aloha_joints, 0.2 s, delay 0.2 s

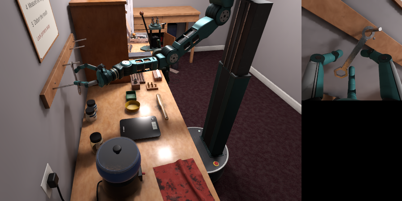R joints -15 50 42 85 -25 5, 842 207 325, 100 -1 0, -1 -100 1, 54, tips 0 -35 153, 30 18 153, -30 18 152. Torso joints 767. Camera 635 1041 796, -14 -78 -61, -99 17 0
[-0.255, 0.881, 0.725, 1.487, -0.438, 0.087, 0.36, 0.000, -0.035, 0.153, 0.030, 0.018, 0.153, -0.030, 0.018, 0.152, 0.767]

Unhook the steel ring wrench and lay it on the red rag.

[-0.253, 0.900, 0.688, 1.522, -0.441, 0.048, 0.34, 0.000, -0.030, 0.153, 0.028, 0.016, 0.153, -0.028, 0.016, 0.153, 0.767]
